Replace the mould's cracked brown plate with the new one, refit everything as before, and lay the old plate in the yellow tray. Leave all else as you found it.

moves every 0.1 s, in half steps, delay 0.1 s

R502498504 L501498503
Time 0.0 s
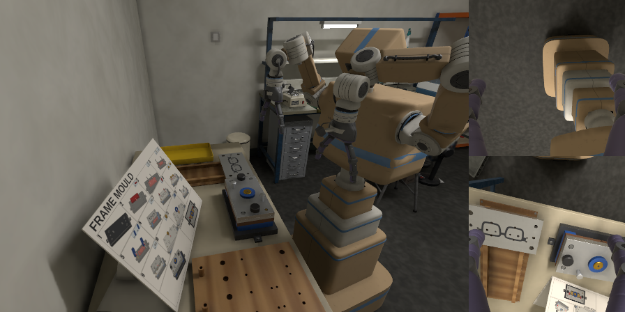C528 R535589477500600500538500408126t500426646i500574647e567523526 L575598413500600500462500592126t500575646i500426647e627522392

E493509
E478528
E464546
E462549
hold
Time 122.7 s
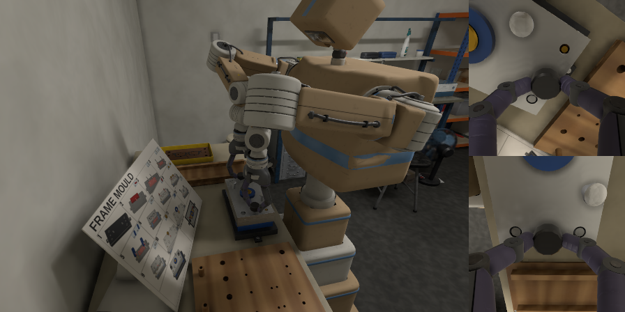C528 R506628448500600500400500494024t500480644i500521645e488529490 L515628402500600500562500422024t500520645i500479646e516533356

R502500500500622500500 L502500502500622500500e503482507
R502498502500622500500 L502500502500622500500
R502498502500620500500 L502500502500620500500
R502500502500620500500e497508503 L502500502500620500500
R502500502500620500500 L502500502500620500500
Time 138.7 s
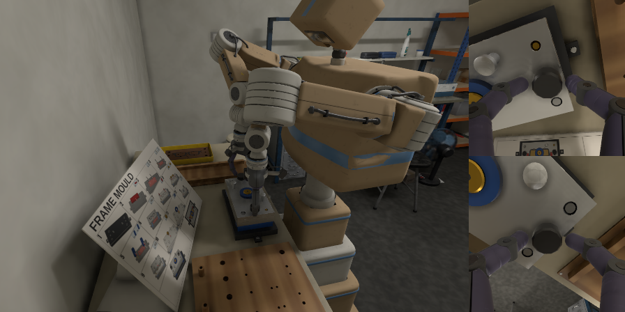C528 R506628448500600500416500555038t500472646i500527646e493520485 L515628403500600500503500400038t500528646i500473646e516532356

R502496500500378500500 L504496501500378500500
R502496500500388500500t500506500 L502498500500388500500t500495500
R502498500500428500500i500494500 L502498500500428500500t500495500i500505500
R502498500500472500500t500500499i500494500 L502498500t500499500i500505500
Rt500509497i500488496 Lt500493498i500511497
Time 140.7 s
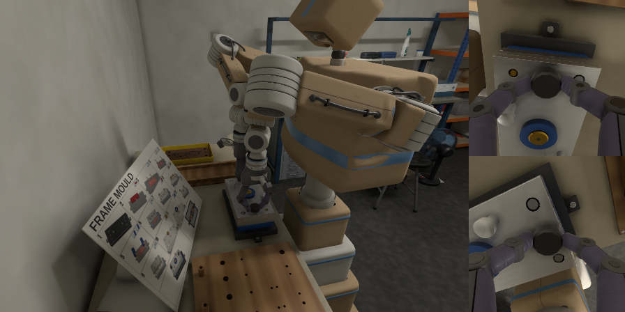C528 R505628447500600500535500594024t500480645i500521646e490525487 L515629403500600500403500474024t500520645i500479646e517527360

R506496501500618500500 L502496498500620502500e506480511
R504496501500620500500 L502496498500620502500
R504496501500620500500 L502496498500620500500
R504496499500620500500 L500496498500620500500
R504496499500618500500e495510505 L500496498500618500500e506482511
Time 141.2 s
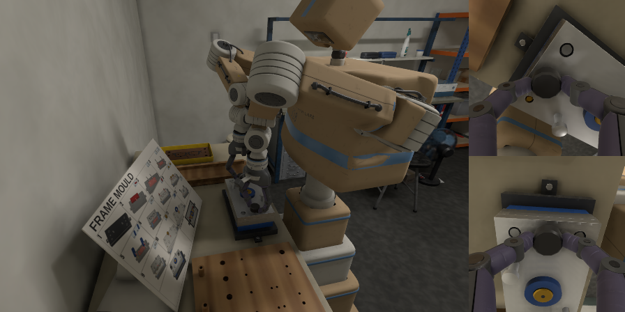C528 R505629448500600500599500512024t500480645i500521646e489529489 L515629403500600500433500574024t500520645i500479646e518522362

R504496499500622500500 L500496498500622502500
R504496499500622500500 L500496498502622502500
R502496498500618500500 L500496500502618500500
R502496498500622500500e497510505 L500496500500622500500e507484514
R502496498500620502500 L500496500500620500500
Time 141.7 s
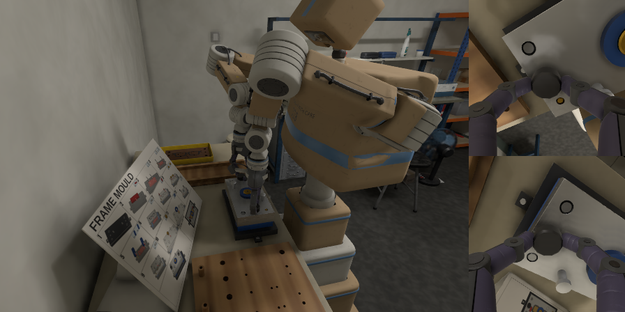C528 R506629448500600500557500418024t500480645i500521646e487533490 L515629403500600500535500594024t500520645i500479646e519519365

R502496498500620502500t500531484i500456473 L500496500500620500500t500470485i500544474
R500496498500622500500t500511496i500482494 L500496502502622500500t500489496i500517494
R500496500500606500500t500499500i500501500 L500496502502606500500t500501500i500499500e507486514
R500496500500522500500t500497500i500503500 L500496502500522500500t500503500i500497500
R502496502500434500500t500496500i500505500e502486498 L502496502500434500500t500504500i500496500
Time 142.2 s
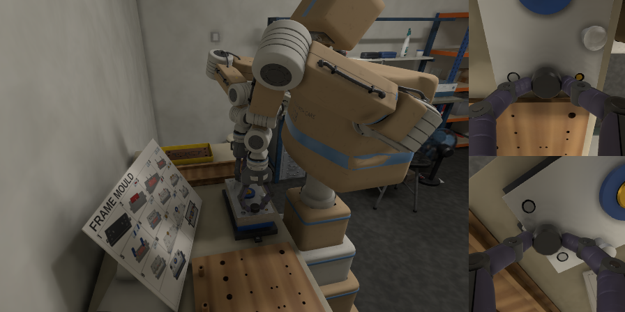C528 R506629447500600500456500410027t500478645i500522647e487536491 L515629402500600500599500516027t500522645i500478646e521515369

R502498500500390500500t500495500i500505500 L502496502500390500500
R502498498500382500500i500505500 L502498498500382500500
R502498500500380500500i500502500 L502498498500378500500t500501500i500498500
R504496501500378500500e505484495 L502498498500378502500t500502500
R504496501500378500500 L504498501500380502500t500502501
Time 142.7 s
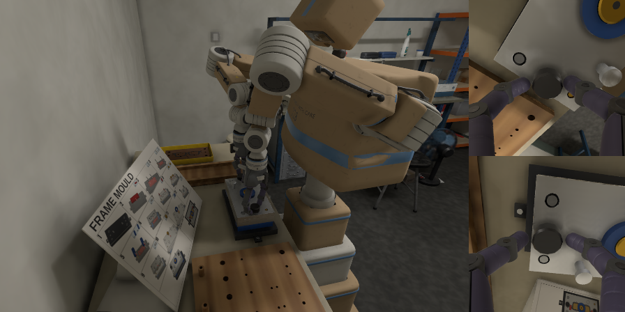C528 R505628448500600500539500408039t500472646i500528647e487533490 L515628403500600500553500585034t500526645i500474646e520518366

R502498500500380500500 L504498501500380500500e496512491
R502498500500380500500 L502498500500380500500
R502498500500380500500e505484495 L502498500500380500500i500499500
R502496500500382500500 L502498500500380500500
R502496500500380500500 L502498500500380500500
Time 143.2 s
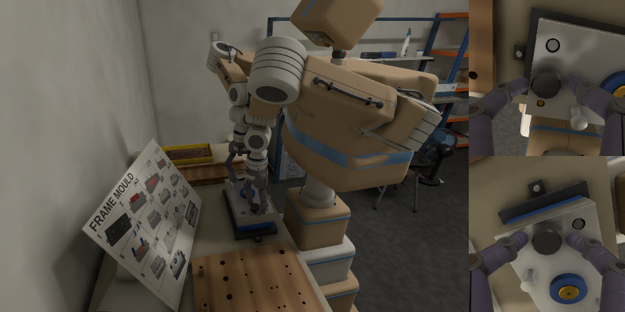C528 R505628448500600500600500493039t500472646i500528647e489529489 L515629403500600500448500586038t500528646i500473646e518521362

R502498498498380500500 L502496500500382500500e496514489
R502498500500378500500 L502496500500380500500
R504498501500380500500e508482491 L502498500498378500500
R502498500500380500500 L504498501500378500500
R502498500500382500500 L504498501500382500500
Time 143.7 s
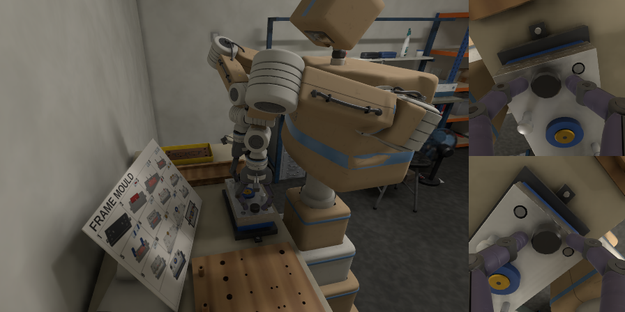C528 R506628448500600500561500580039t500472646i500528647e490525487 L515628403500600500400500504038t500528646i500473646e517526360

R502496500498380500500 L502498500500380500500e497512493
R502496502498380500500 L500498500500380500500
R502498500500378500500 L502498500500380500500
R502498500500378502500e510484490 L504498501500380500500
R502496498500378500500 L502498500500378500500
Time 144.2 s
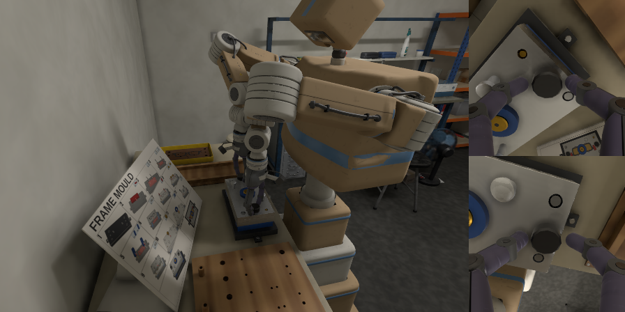C528 R506628448500600500448500586039t500472646i500528647e492522486 L515629403500600500459500409038t500528646i500473646e516530357

R504498501500378500500 L502498500498378500500e497512495
R502498500500380500500t500504501i500495500 L502496500498378500500t500495500i500504501
R502498502500382500500 L502498500500382500500
R502496500500388500500t500504500i500495500 L502498500500388502500t500495500i500504500
R502498500500428500500t500506500i500495500 L502498500500428502500t500495500i500506500
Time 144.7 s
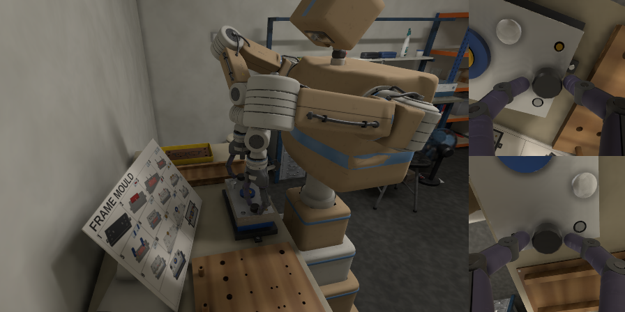C528 R506628448500600500400500493034t500475646i500525647e494518483 L515629403500600500563500423033t500524646i500475647e516534356

R502498500500474500500t500506500i500495500e503496497 L504498501500474500500t500499500i500506500
Rt500501500i500499500 Li500502500
Rt500515494i500476491 Lt500483494i500523491
R502498500500508500500t500530484i500456474 L502498500500508500500t500468484i500542475
R502498500500544500500t500541474i500446458 L502498500500544500500t500458474i500554459e502488502
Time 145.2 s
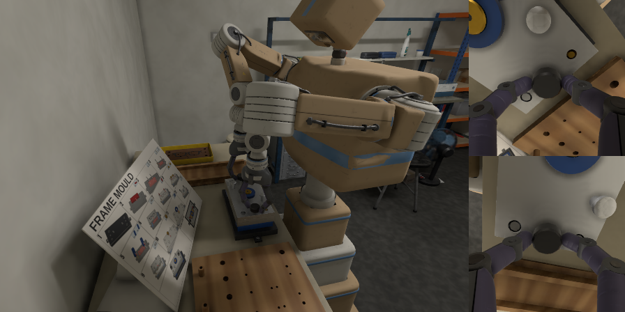C528 R506628448500600500408500461029t500477647i500523647e495517482 L515629403500600500585500447029t500523647i500477647e515536355

R502498500500584500500t500539475i500447459 L502496502500582500500
R502496500498604500500t500540475i500446459 L502496502500604500500
R502496500498606500500e492510510 L502496502500606500500
R502496500500606500500 L502496502500606500500
R502496500500608500500 L502496502500608500500
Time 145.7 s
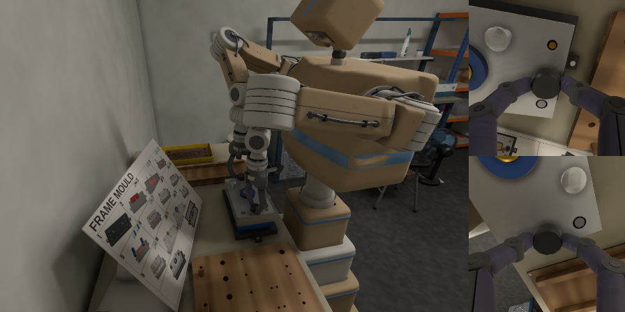C528 R506629447500600500405500530024t500480645i500521646e493519484 L515629402500600500531500405024t500520645i500479646e516533357

R502496502500606500500 L502496502500608500500e503482505
R502496502500608500500 L502496502500608500500
R502496502500608500500 L503496503500606500500
R502496502500610500500e494510507 L503496503500610500500
R502496502500608500500 L504496501500610500500
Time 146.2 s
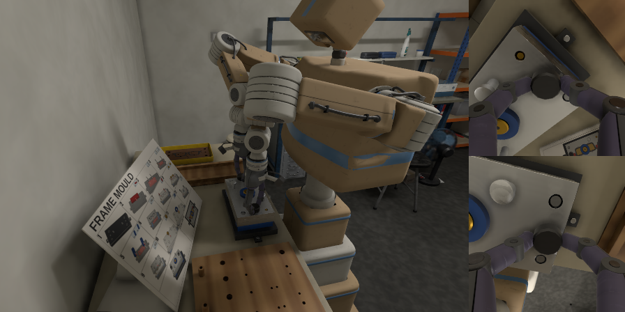C528 R506629447500600500471500596024t500480645i500521646e491523486 L515629402500600500439500421024t500520645i500479646e516529358

R502496502500606500500 L504496501500608500500e504482509
R502496502500610500500 L504496501500608500500
R503496503500608500500 L504496501500606500500
R503496503500606500500 L504496501500606500500
R503496503500600500500e497508505 L504496501500600502500
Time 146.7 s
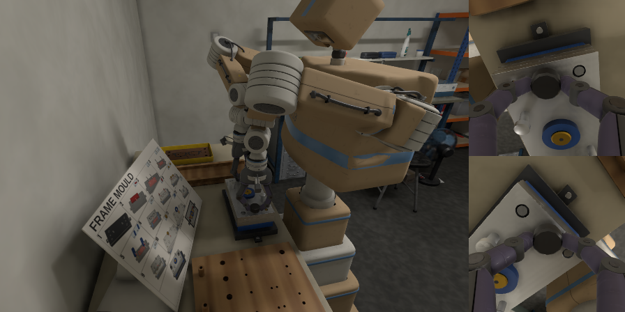C528 R505629447500600500564500576024t500480645i500521646e490526488 L515629403500600501400500508024t500520645i500479646e517525360

R503496503500564500500 L504496499500564502500
L502494498500526500500
hold
hold
R504496501500538500500 L502496498500536502500e503490507
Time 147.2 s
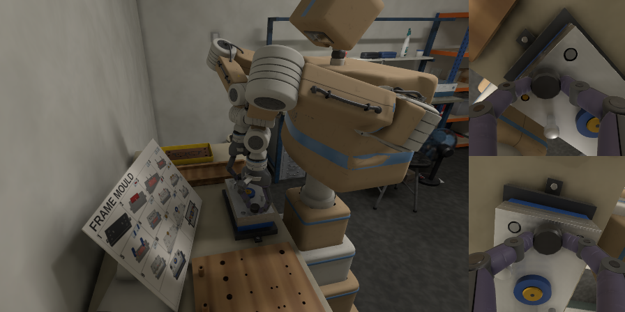C528 R505629447500600500592500538024t500480645i500521646e489528488 L515629403500600500416500554024t500520645i500479646e518524361

R504496501500574500500 L502496498500574502500
R504496501500588500500 L502496498500588500500
R504496501500590500500 L502494498500590500500
R504496501500594500500 L502496498500594502500
R504496501500586500500 L502496498500586502500
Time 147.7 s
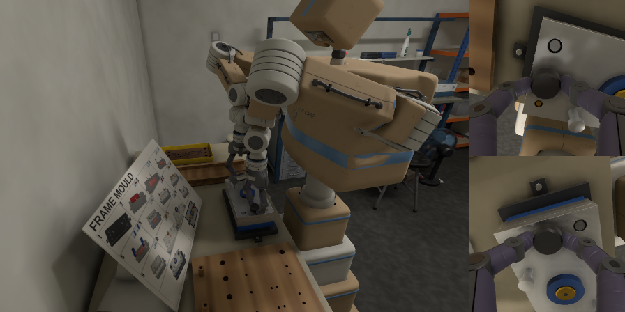C528 R505629447500600500599500488024t500480645i500521646e488530489 L515629403500600500452500588024t500520645i500479646e518522363

R504496501500554500500e500502500 L502494498500554500500e505488507
R504496501502522500500
L500496498500504500500
R504496501500500500500
hold
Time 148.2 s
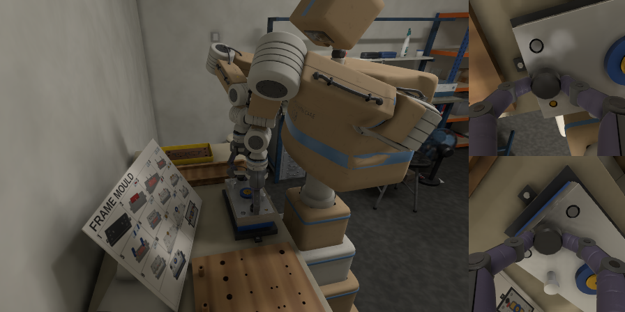C528 R505629448500600500581500442024t500480645i500521646e488531489 L515629403500600500501500600024t500520645i500479646e519520365

hold
R504496501500528500500 L502496498500542502500t500461476i500554459
R504496501500558500500 L502496498500586502500
R504496501500570500500 L500496498500606500500
R504496499500566500500 L500496498500600500500
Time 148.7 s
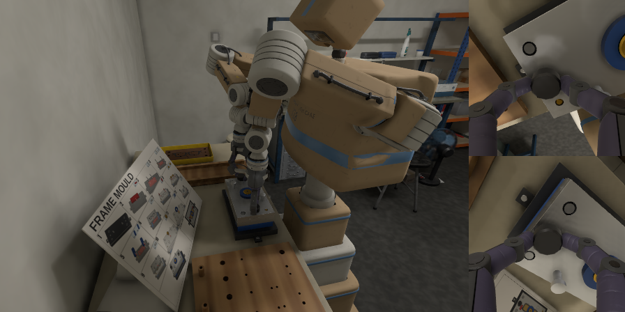C528 R505629448500600500568500427024t500480645i500521646e488532490 L515629403500600500531500595024t500520645i500479646e519519366

R504496499500544500500 L500496500500564500500
hold
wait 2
Rt500522491i500467485 L500494500t500478491i500533485
R504494499t500501500i500499500 Lt500499500i500501500
R504492499t500498500i500502500 L500492500t500502500i500498500
